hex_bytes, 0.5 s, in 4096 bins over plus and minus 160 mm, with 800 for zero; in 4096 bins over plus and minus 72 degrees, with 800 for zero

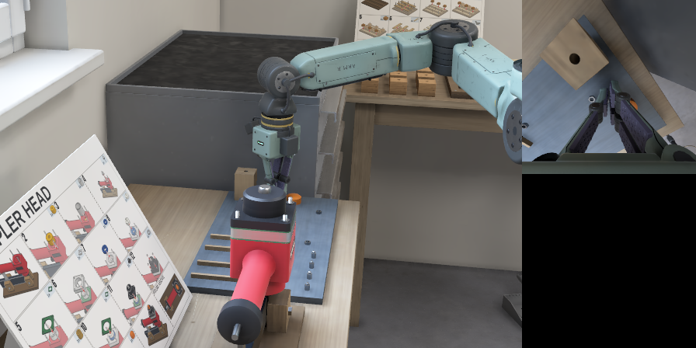R 43 611 1551, 0 100 3, 74 -2 67, 2. Base. Camera 628, 1 34 94, 100 -3 0

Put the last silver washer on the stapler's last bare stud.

73C7E37F9809805715F2F800800800
